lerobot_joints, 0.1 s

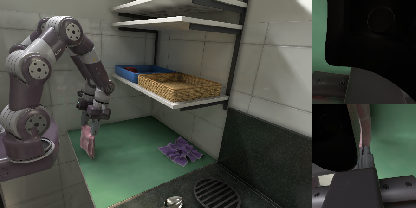R joints -26 12 25 112 12 44 -80, 297 -38 993, -26 4 -97, 96 11 -25, 2. L joints -22 6 29 116 10 43 -69, 277 70 994, -26 -2 -96, -96 -11 26, 3. Torso joints 736. Base. Camera 100 -836 1415, 53 79 -33, 84 -54 6
{"right_j1.pos": -25.7, "right_j2.pos": 11.6, "right_j3.pos": 24.9, "right_j4.pos": 112.0, "right_j5.pos": 12.5, "right_j6.pos": 44.4, "right_j7.pos": -80.3, "right_grip.pos": 2, "left_j1.pos": -22.4, "left_j2.pos": 5.9, "left_j3.pos": 28.5, "left_j4.pos": 116.2, "left_j5.pos": 10.2, "left_j6.pos": 43.5, "left_j7.pos": -69.3, "left_grip.pos": 3, "t1.pos": 736.0, "forward.pos": 0.0, "left.pos": 0.0, "turn_left.pos": 0.0}

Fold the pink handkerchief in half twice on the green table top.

{"right_j1.pos": -24.3, "right_j2.pos": 12.5, "right_j3.pos": 26.1, "right_j4.pos": 112.9, "right_j5.pos": 14.5, "right_j6.pos": 43.3, "right_j7.pos": -78.7, "right_grip.pos": 1, "left_j1.pos": -23.1, "left_j2.pos": 9.2, "left_j3.pos": 29.0, "left_j4.pos": 113.6, "left_j5.pos": 9.9, "left_j6.pos": 44.3, "left_j7.pos": -73.2, "left_grip.pos": 6, "t1.pos": 735.9, "forward.pos": 0.0, "left.pos": -0.1, "turn_left.pos": 0.0}
